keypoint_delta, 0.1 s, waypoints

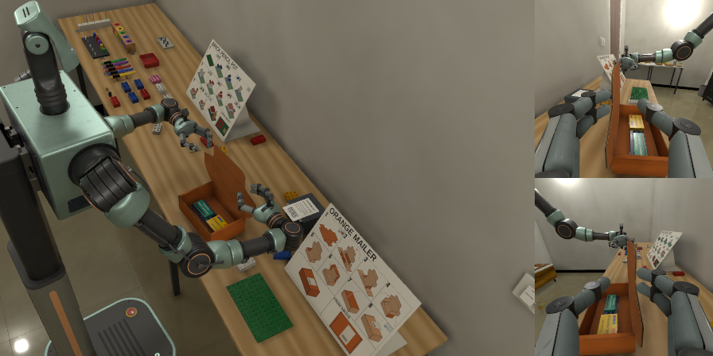R 8 1158 1134, -58 6 81, 81 0 58, 36, tips 0 -28 145, 12 26 146, -12 26 146. L -164 1158 1365, 62 6 -79, -79 0 -62, 37, tips 0 27 145, 12 -27 147, -12 -27 147. Base. Camera 2158, 4 69 72, 100 -6 0

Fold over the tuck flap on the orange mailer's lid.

R514498515508489506482489490t500510497i500492498m500493498 L517498508505491505490490492t500493498i500506499m500506499 B500500500
